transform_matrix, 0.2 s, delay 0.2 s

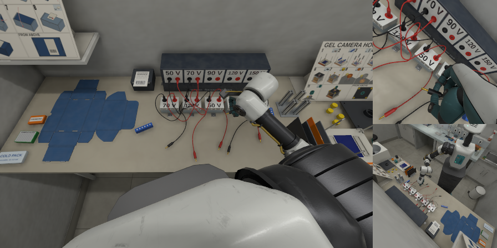R 334 -342 153, -23 6 -97, 94 -25 -24, 0, tips 17 36 106, 19 56 108, 7 46 62, -10 44 56, -22 42 51. Base. Head -20 60. Camera 54 -28 713, 46 -17 -87, -34 -94 0
matrix: 0.260 0.937 -0.231 0.334 0.966 -0.252 0.063 -0.342 0.001 -0.240 -0.971 0.153; gripper: 0.000; thumb: 0.017 0.036 0.106; index: 0.019 0.056 0.108; middle: 0.007 0.046 0.062; ring: -0.010 0.044 0.056; little: -0.022 0.042 0.051
base: 0.000 0.000 0.000
head: -0.350 1.051

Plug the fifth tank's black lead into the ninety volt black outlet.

matrix: 0.807 0.569 0.157 0.406 0.521 -0.812 0.263 -0.347 0.278 -0.131 -0.952 0.172; thumb: 0.022 0.065 0.083; index: 0.026 0.028 0.083; middle: 0.007 0.046 0.063
